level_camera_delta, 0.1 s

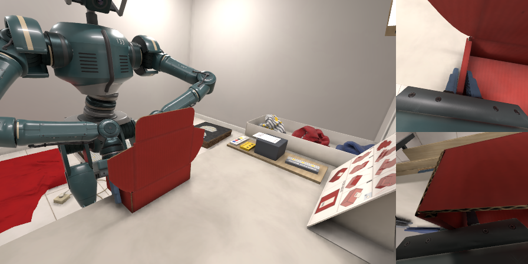R -198 400 442, 32 83 -45, 65 15 74, 18. L -44 401 619, 48 84 -25, -66 16 -74, 18. Base. Camera 1223, 3 37 93, 100 -7 0

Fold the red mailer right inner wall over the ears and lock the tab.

R500510498498501501498 L502503502500500496497 B500500500
